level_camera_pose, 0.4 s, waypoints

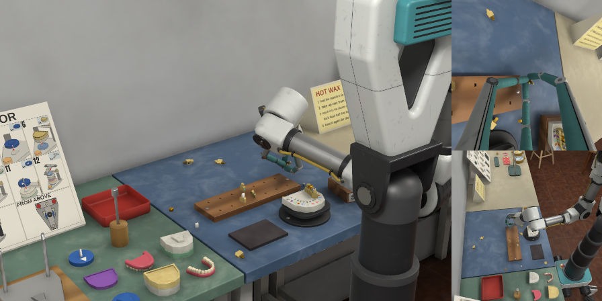R 143 820 1701, 4 77 63, 98 -14 10, 2, tips 0 -1 198, 9 2 200, -12 3 199. Base. Camera 869, 0 42 91, 100 1 0
R536705675504577563598486510002t500500500i500500500m500500500 B500500500

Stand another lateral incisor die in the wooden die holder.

R529705669529573562562436545000t500505498i486494495m510497496
